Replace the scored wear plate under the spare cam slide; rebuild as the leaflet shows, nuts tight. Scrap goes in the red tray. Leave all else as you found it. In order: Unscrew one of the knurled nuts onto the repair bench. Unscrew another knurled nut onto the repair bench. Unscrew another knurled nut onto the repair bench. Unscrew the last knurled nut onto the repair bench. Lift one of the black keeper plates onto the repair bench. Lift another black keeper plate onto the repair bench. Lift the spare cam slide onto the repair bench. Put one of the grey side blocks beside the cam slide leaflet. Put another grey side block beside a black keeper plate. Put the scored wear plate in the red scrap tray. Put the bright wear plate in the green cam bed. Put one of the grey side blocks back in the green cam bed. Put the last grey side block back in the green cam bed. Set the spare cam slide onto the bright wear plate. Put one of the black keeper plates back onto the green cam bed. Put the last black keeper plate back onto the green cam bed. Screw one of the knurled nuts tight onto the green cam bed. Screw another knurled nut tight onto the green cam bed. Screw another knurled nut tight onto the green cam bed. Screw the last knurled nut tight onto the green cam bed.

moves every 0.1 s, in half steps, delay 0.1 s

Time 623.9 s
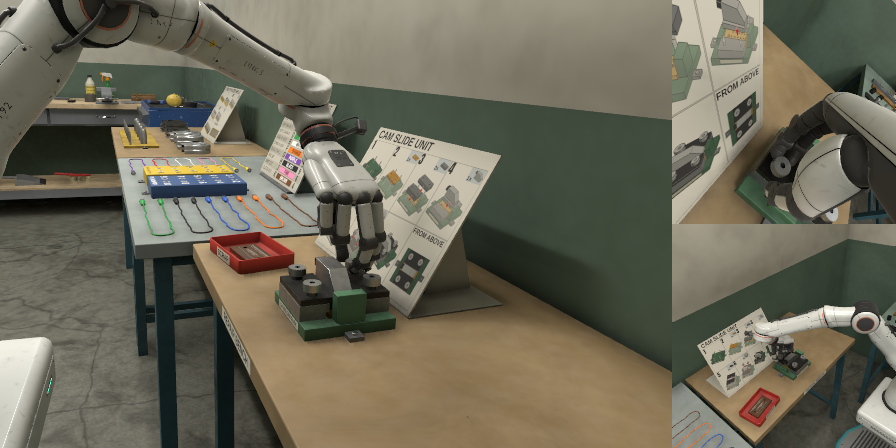C515 R508577481501600501554500416032t522542677i535597679m509594679r486557593l469555584e423485429

R524500450i499493499m500498500
R531498486i500498500m500501501
R534500513t502505499m500502501
R547498517t506508498m500502500
R528498509t508511498
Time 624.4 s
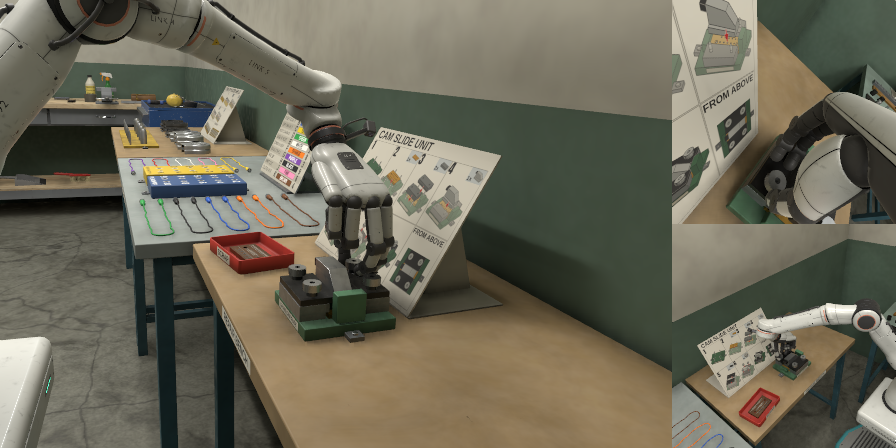C515 R513577477500600500553500415036t516533678i534591678m509590678r486557593l469555584e424484427

R480498504t506513498
R454498505t502510498
hold
R490498498t496504499
Rt496503499
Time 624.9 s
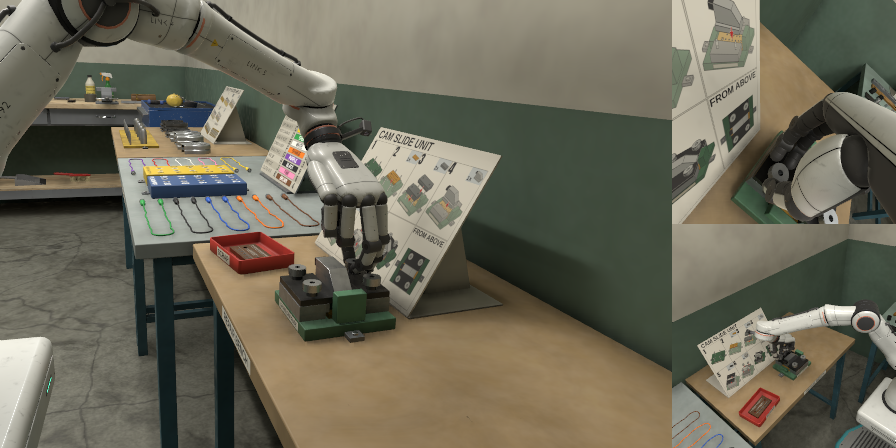C515 R511577479501600500553500415026t526544676i534591678m509591678r486557593l469555584e424485428

Rt495502500
Rt495501500
hold
R501498497t497501500i500499500m500499500
R510498524t499501500m500498500
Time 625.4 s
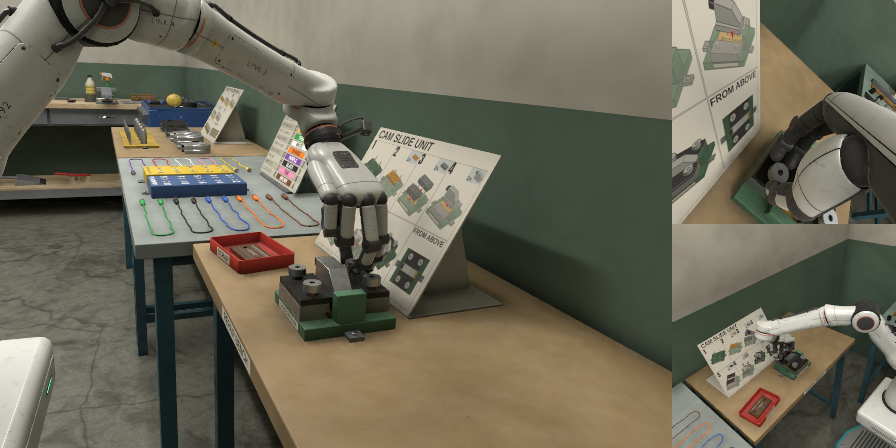C515 R510577479501600500553500415026t521544676i534591678m509591678r486557593l469555584e424485428

R524500555
R510502537t501499500
R481502497m500492498
R457498471m500491498
R445500465m499489497
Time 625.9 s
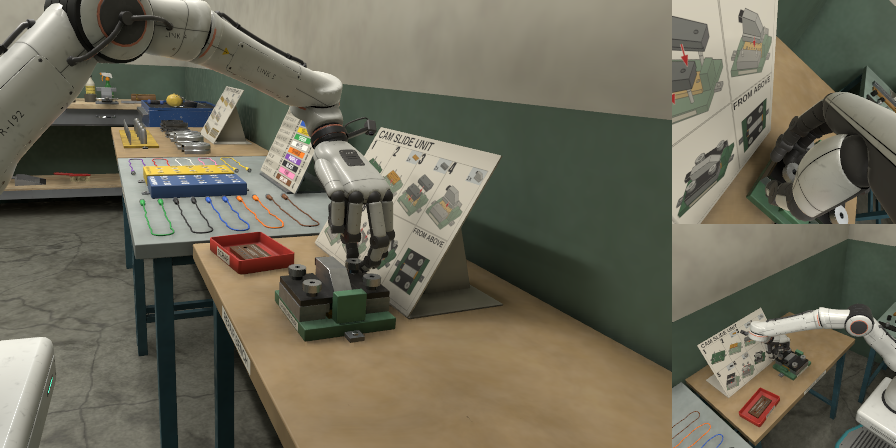C515 R511577482501600500553499415029t521543676i534590678m510599680r486557593l469555584e424487430

R470500456m498486496
R505500443m499490496
R527500462i498494498m500500499
R531498502i499499499m500504501
R539498518m500505502
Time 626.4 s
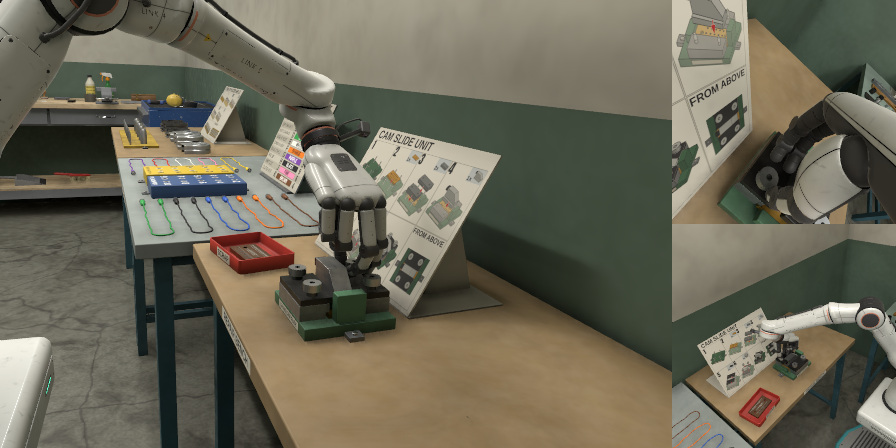C515 R511577475500600501553501415030t514537677i533589677m509587676r486557593l469555584e423483426

R547498518t508508500
R528498538t510513499i501500501
R493498564t507515498
R467498545t501504499
R461498495t498498500
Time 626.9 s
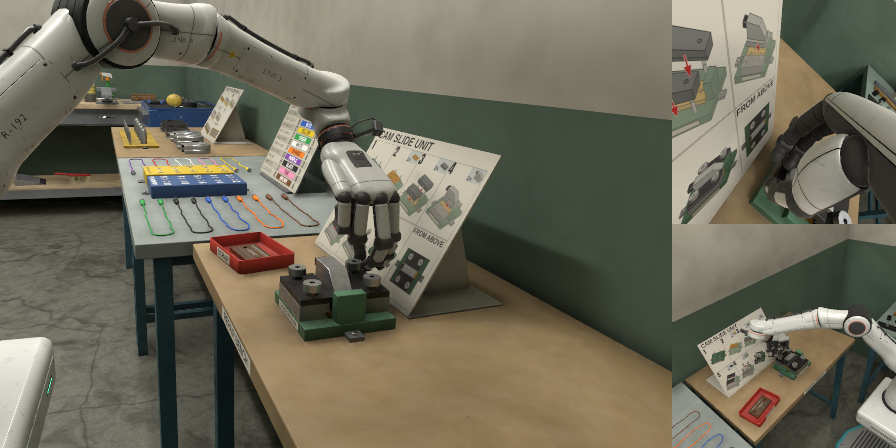C515 R514577486501600500553499415023t524547676i534589678m509594679r486557593l469555584e427491433

R455500467t497496501
R446502462m498491498
R472500456m499489497
R505500443501502502500i498495498m500491497
R527500462t500500499i498494498m500499499
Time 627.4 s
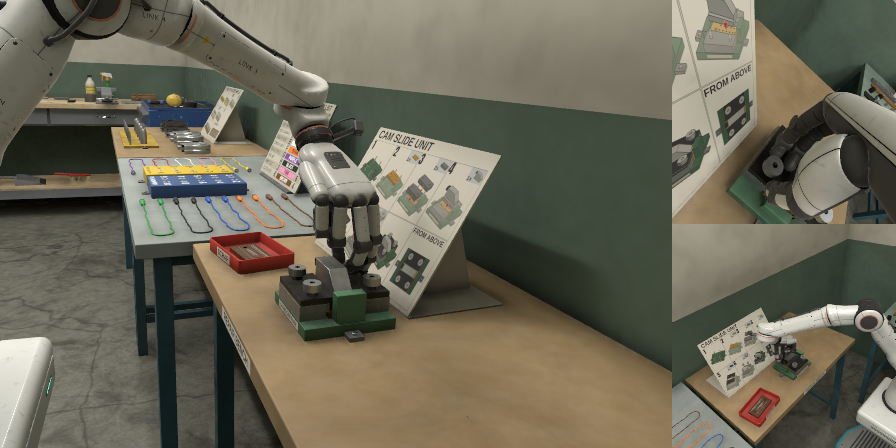C515 R508577477501600501553500415025t521543677i535591679m509588678r486557593l469555584e422483427

R530496500i499499499m500502500
R538498516t503507498m500503501
R547498518t507510499i500501501m501504502
R530498537t508513499
R493498564t506514497m500501500
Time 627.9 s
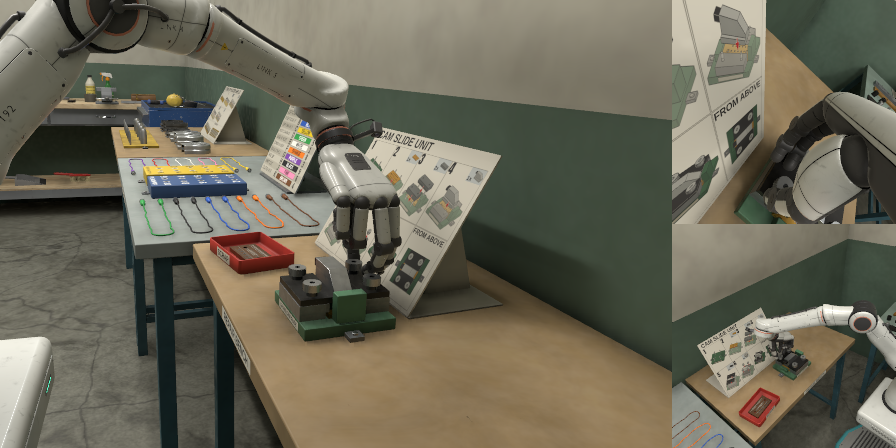C515 R517577478500600500553500415030t521539677i533590678m509590678r486557593l469555584e426486428

R466498546t501503499
R463498495t498498501
R456500465t497496501m499495499
R446500462m498491498
R473500457m498488497
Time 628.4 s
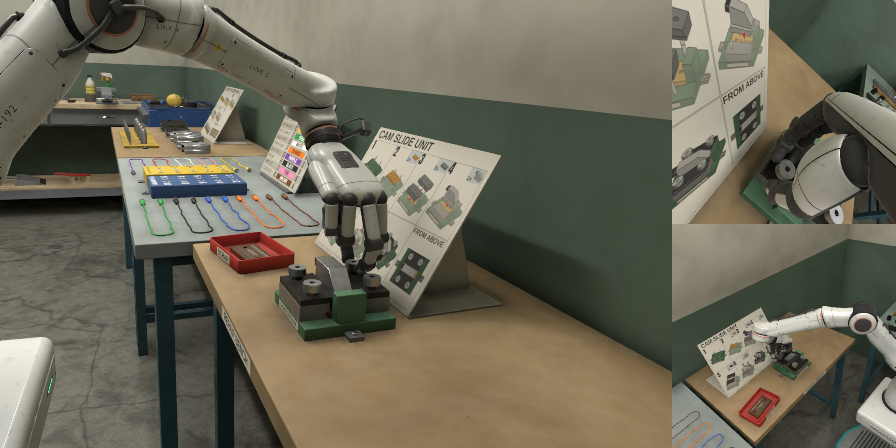C515 R508577481501600501554500416030t521544677i535596680m509594679r486557593l469555584e422484428

R507500442m499491497
R526500460i499493498m500499499
R530496498i500498499m501503501
R539498518t504506499i500500499
R549498518t508508499i500501500m501504501
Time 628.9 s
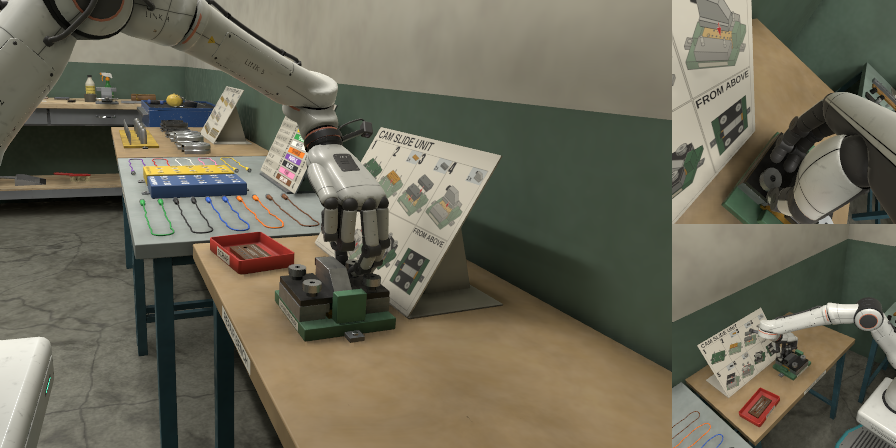C515 R512577477500600501553500415032t515534677i533589677m509588677r486557593l469555584e424484427

R530500537t509512499
R493500564t506514498m500501500
R466498546t500504499
R463498495t498498500m500499500
R456498465m499495499
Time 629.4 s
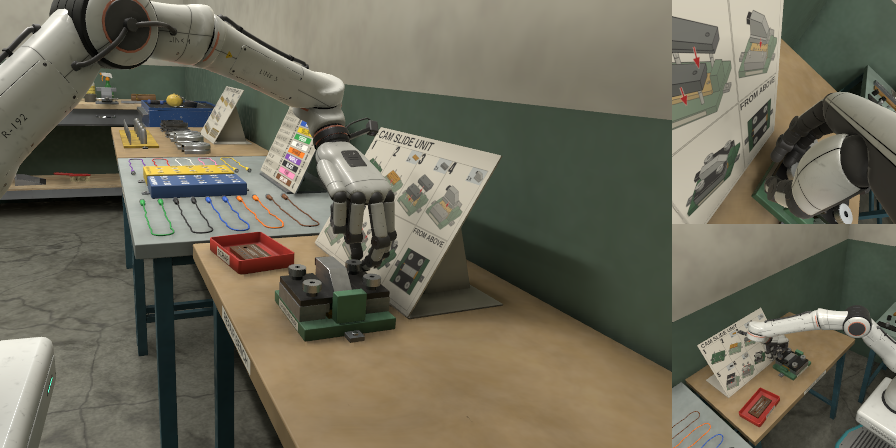C515 R514577486501600500553499415024t524547676i533589678m511595679r486557593l469555584e427491433

R446500462t498497501m498491498
R473500475m497488496
R509500481m498488496
R520500487i498492499
Ri499495499
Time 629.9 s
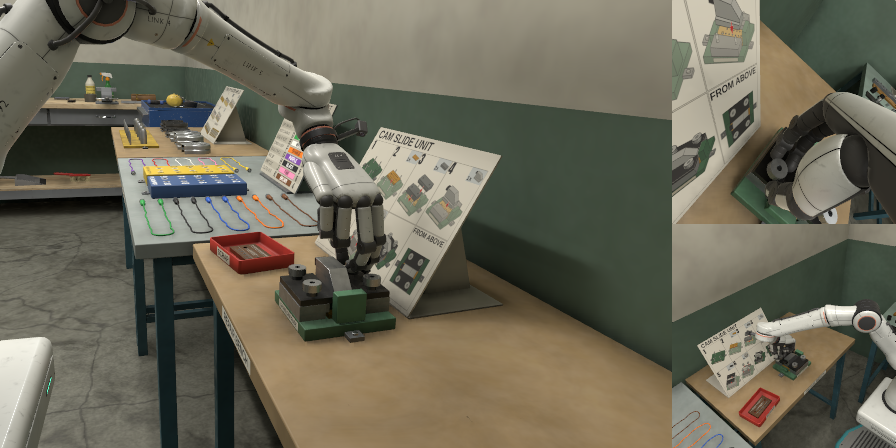C515 R510577479501600501553500415024t521543677i534591678m508586677r486557593l469555584e423484428

Ri500499500m501500500
R501498497i500501500m501501500
Rt500503499i500499500
Rt500507500i500496500m500502501
Rt500501500
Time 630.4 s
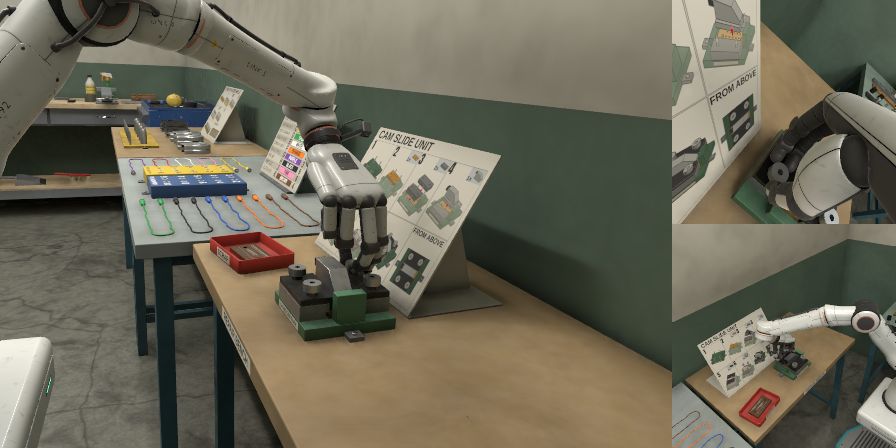C515 R510577479501600501553500415021t521544677i533587678m509587677r486557593l469555584e424485428

Ri500496500m500502501
Rt501506499i500499500m500499500
Rt502516496i499496498m500495498r500500498l501501498
Rt502521494i499494497m500493497r500500496l501501496
Rt502522493i499492497m500493497r500500496
R500498496500502500500t502523493i498491497m500492497r500500496l501501496
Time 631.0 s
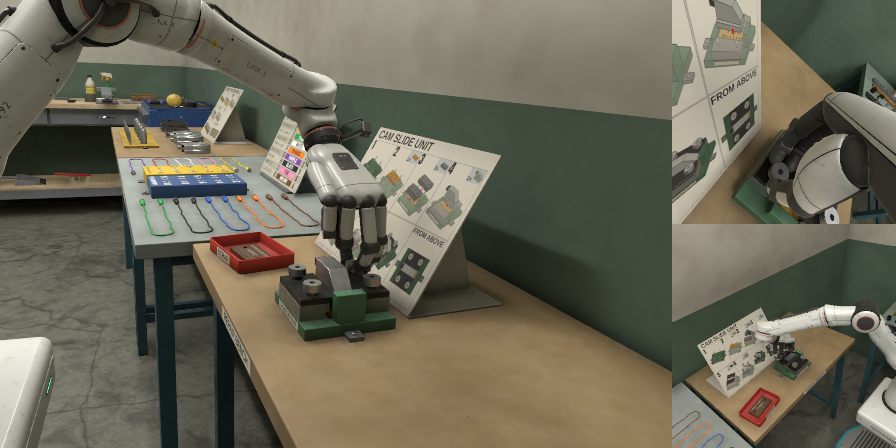C515 R510577479501600501553500415018t521547677i533585677m509587677r486557591l470556582e424485428

R500496496500530500500t502524492i498490497m500491496r500500496l501501497
R500496496500564500500r500501496l501501497
R500498496500580500500t503524492r500501496l500501497
R500496496501578502500t506524492r500501496l500501497
R498496495501562502500t509524492m499490496r500501496l500501497
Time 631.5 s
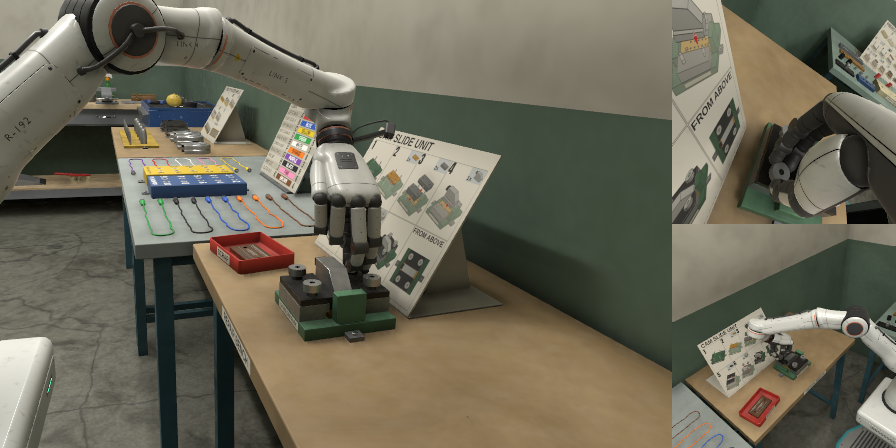C515 R511577479501600501511500401016t516548676i534583677m509587677r486558584l470558576e434498436

R496498495501532502500
Rt513524492r499502498l500501498
hold
Rt515524492r499502498
R494496496t508513497i499496499m499494498r500500499
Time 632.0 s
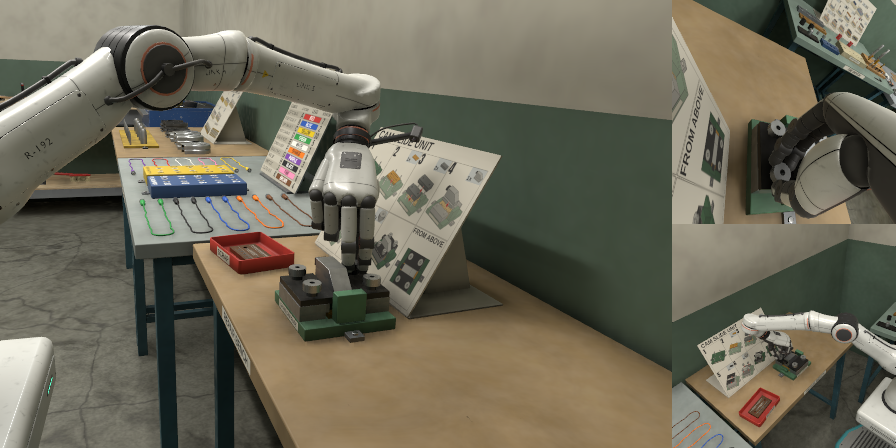C515 R511578479500600500492500400015t514548676i534582677m510587677r485560580l469560573e437503437

Rt500501500i500499500m500499500r500499501l500500501
R494494496t499499500i500501500m500501500
Rt500499500i500502500m500502500
R493488499t501499500i500502500m500503500
R493472499t501498500i500502500m500504500
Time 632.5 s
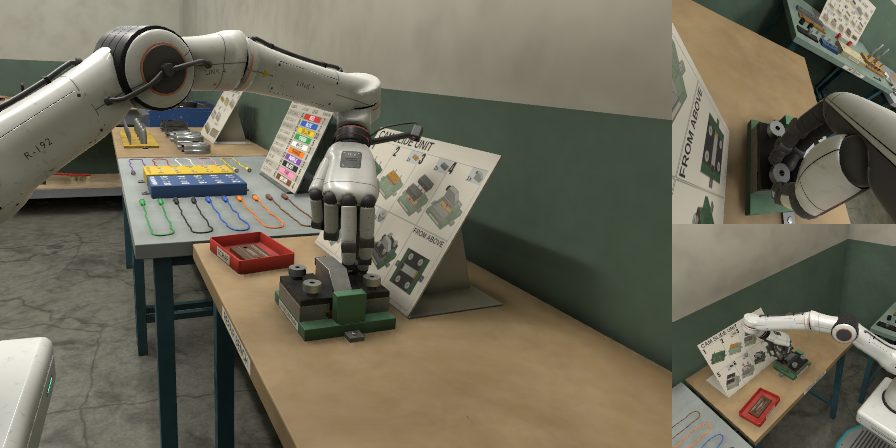C515 R511577479501600501491501400020t513545676i534584677m510588677r486559581l468560574e437503437

R489456496500500500500t504491500i500509500m499510500r500499503l501498503
R486448493500494500500t505487500i499516500m499515500r501497505l501498504
R477454488500484500500t505484500i499519500m499516500r500499508l502496505
R465464485500474500500t504488500r500500506l501498505
R454474481500468500500m500503500r500501505l501498504
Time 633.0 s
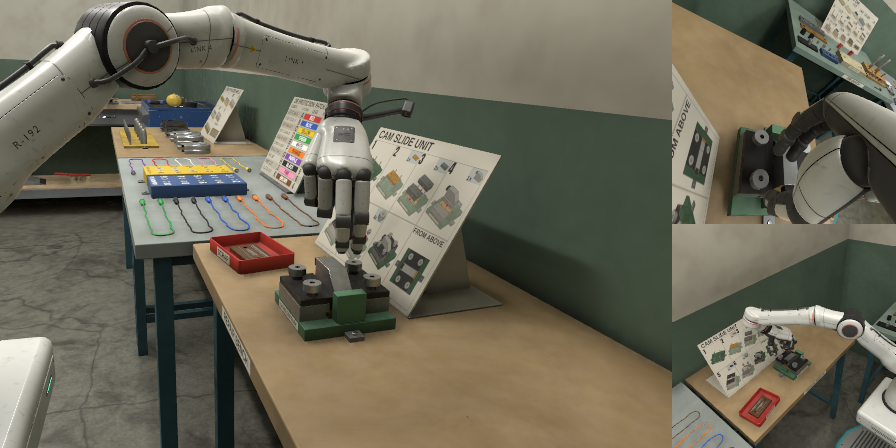C515 R506565477500600501503501400057t520528676i533605677m509608677r486557589l470555580e430493433

R452476480500464500500r500500503
R452476480498464501500t501500500r500500503l500500503
R452476480498464501500
R452476480498464501500
R452476480500464500500
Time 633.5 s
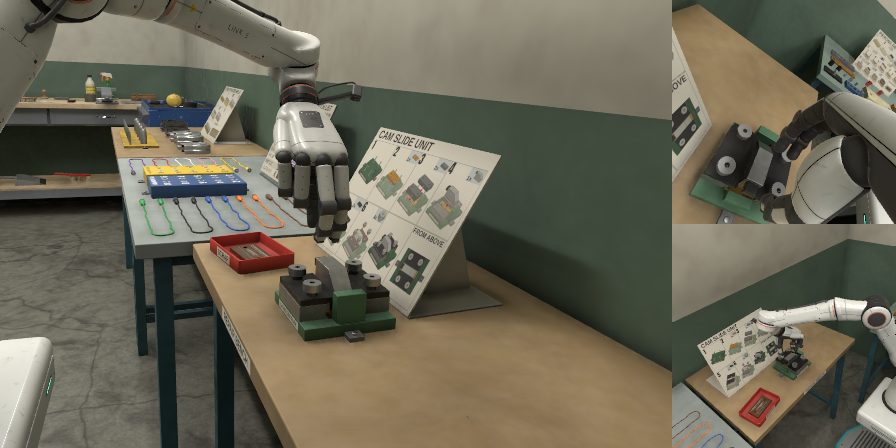C515 R494560473500600501533501406060t521526676i533606677m509608677r486557593l470555584e417479423

R452478480500464500500
R451476478500466500500
R454476479498466501500
R454478479498464501500
R453478482500464500500
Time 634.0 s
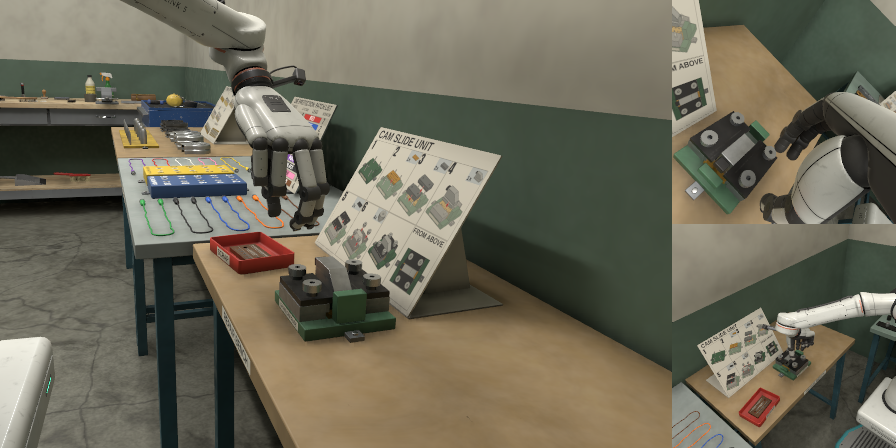C515 R480554468500600500566500425060t521526676i533606677m509608677r486557593l470555584e400466404

R452478480500464500500
R454478479500464500500
R454478479500466500500
R457478482498468501500
R462480484498470501500
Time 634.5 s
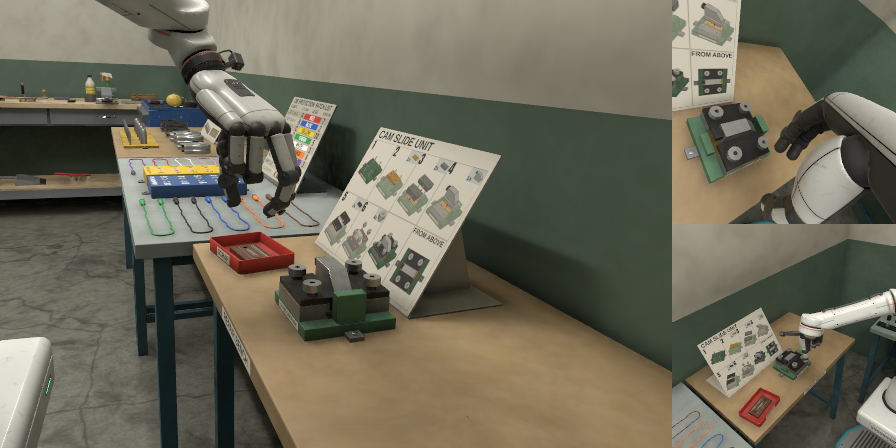C515 R468549463501600500587499451060t521526676i533606677m509608677r486557593l470555584e388463386

R470486487501476502500
R485492491
hold
hold
hold
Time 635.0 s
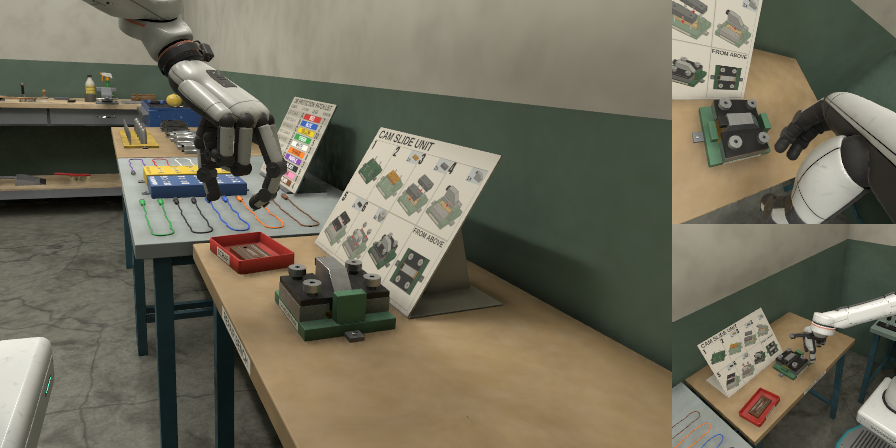C515 R464547461500600500592500461060t521526676i533606677m509608677r486557593l470555584e385463379

R499500498500500500500
hold
hold
R501498497
hold
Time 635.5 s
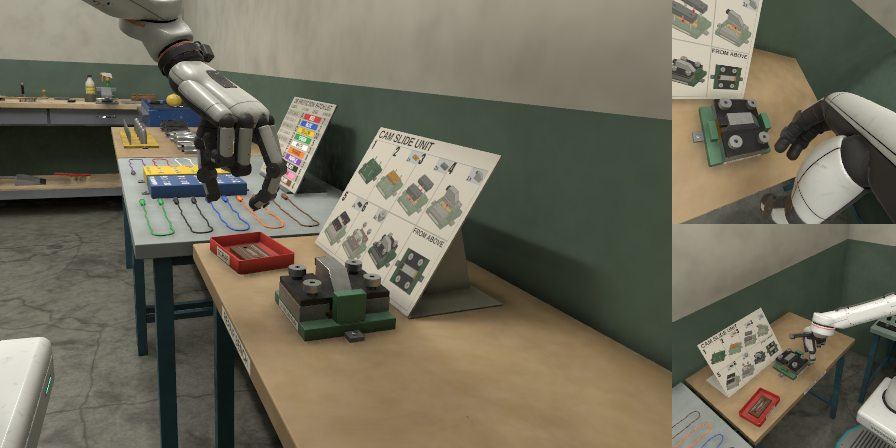C515 R464547461500600500592500461060t521526676i533606677m509608677r486557593l470555584e385463379

hold
hold
hold
hold
hold
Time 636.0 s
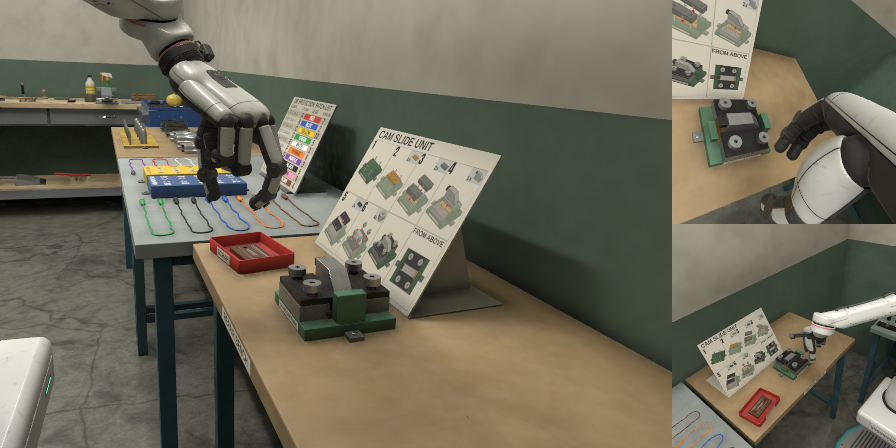C515 R464547461500600500592500461060t521526676i533606677m509608677r486557593l470555584e385463379

done
